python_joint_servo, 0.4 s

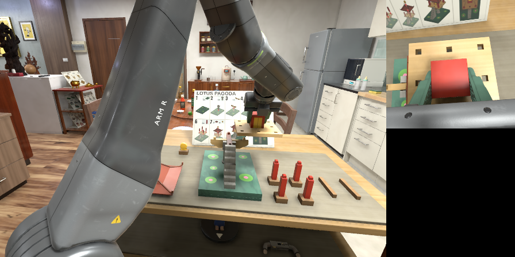R joints 44 36 79 -144 -42 -65, 614 -337 1082, 59 -1 -81, -1 -100 1, 46. Torso joints 473. Base. Camera -97 -183 1299, 93 11 -34, 11 -99 0
arm.servo_j([0.765, 0.633, 1.381, -2.513, -0.740, -1.143])
arm.gripper.move(0.046)
torso.move(0.473)
base.move(0.000, 0.000, 0.000)

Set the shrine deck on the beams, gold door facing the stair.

arm.servo_j([0.740, 0.607, 1.417, -2.515, -0.718, -1.125])
arm.gripper.move(0.036)
